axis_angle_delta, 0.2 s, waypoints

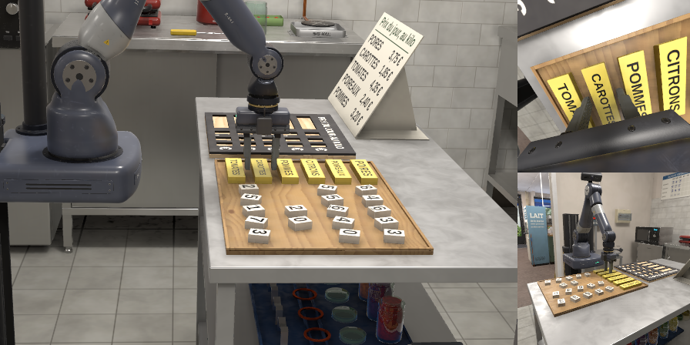R 435 23 30, 0 0 -100, 100 1 0, 46. Base. Camera 267 -1739 594, 9 95 -31, 100 -8 4

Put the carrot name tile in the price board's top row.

position: -0.1 0.0 -0.1
base: 0.0 0.0 0.0
